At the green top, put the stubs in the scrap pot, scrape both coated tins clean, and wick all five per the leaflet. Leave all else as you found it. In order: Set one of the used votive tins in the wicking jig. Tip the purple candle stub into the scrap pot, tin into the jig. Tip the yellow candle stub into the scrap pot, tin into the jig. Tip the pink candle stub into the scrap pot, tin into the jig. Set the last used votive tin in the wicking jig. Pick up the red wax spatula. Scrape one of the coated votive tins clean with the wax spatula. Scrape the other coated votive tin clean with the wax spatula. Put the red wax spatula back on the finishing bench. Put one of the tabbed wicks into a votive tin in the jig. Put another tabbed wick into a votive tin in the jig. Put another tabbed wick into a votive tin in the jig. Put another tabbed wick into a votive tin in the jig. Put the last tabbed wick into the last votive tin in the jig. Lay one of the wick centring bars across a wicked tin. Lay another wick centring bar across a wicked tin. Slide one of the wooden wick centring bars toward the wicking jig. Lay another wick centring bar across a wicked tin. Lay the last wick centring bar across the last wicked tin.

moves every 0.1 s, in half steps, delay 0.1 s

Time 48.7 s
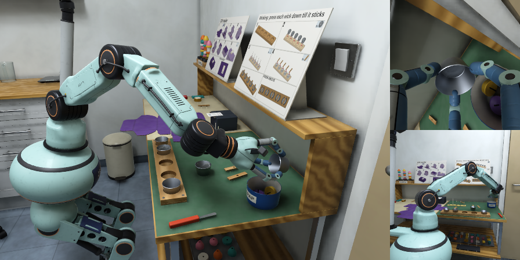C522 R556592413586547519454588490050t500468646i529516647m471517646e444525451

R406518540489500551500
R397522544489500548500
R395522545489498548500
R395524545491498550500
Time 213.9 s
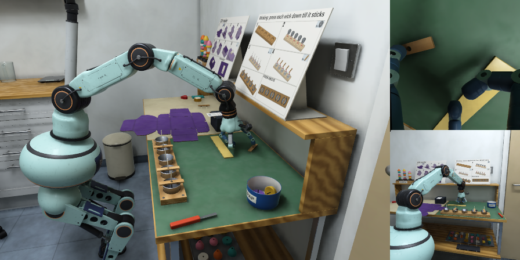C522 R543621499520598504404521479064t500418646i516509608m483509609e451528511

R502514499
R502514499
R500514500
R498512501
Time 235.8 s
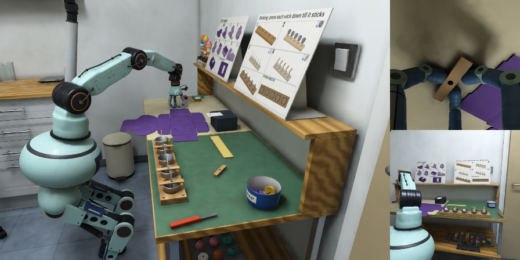C522 R469625659500600500522500402020t500478632i515509632m487508632e423538590

Rm503498498
Ri498497498m503497498
R502502499t500504499i499498500
Ri500498500m501497499
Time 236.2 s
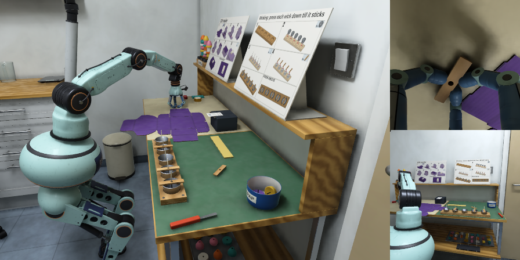C522 R469626659500600500522500402016t500480632i511508631m489508631e423538590

R500500500
R500498500
R500496500
R501482494
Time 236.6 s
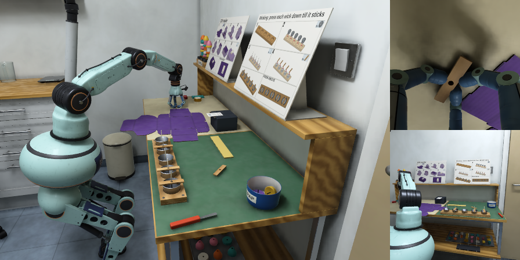C522 R470625659500600500522500402016t500480632i511508631m488508631e423538590

R499464488
R499444467
R497430442
R497420422i500497499m500496499
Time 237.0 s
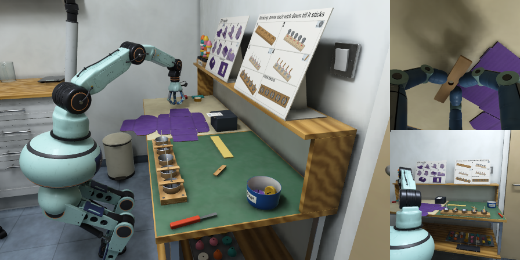C522 R469616654501600500522500402016t500480633i511508631m488508631e422531586

R497418410
R497422403
R496428399i498498498m502498498
R495446394
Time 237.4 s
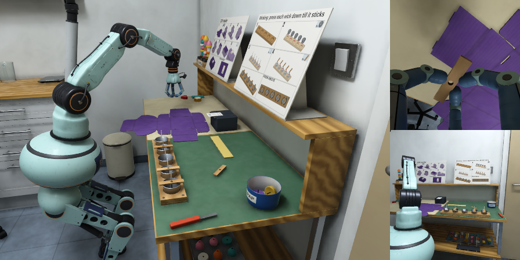C522 R468599635501600501522501402016t500479633i511507631m488507631e419510571

R494466385
R494484378
R495494375497502502500
R495500375
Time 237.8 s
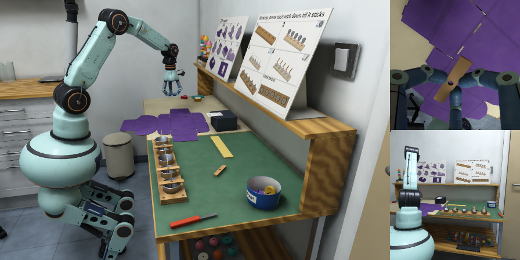C522 R467593610501600501522501402015t500480633i511508631m489508631e413495554

R495500375
R495500375498500501500
R495500375
R496500374
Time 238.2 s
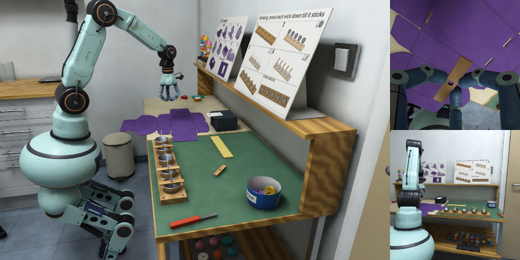C522 R466593582500600500521500402015t500480633i511508631m489508631e406487540

R496498374
R495498375
R494500374
R495502375
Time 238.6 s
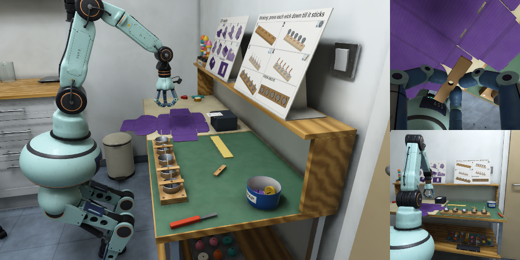C522 R464593555500600501521501402015t500480633i511508631m489508631e398482530

R496504374
R496512377
R496522377498502501500
R497526379
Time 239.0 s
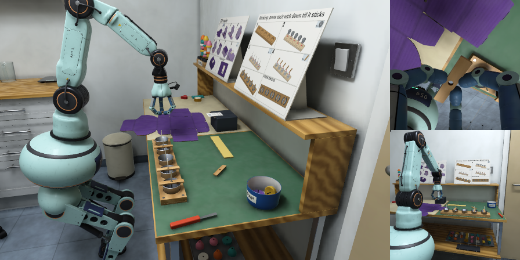C522 R463594528500600501521501402015t500480633i511508631m489508631e393480525

R496528384
R496524406
R498518433
R500510464
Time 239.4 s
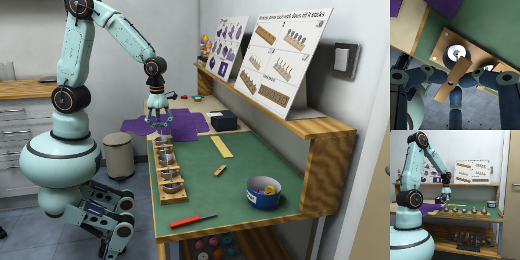C522 R462600506499600501520501402015t500480633i511508631m489508631e397481523

R501504484
hold
R500500500
hold
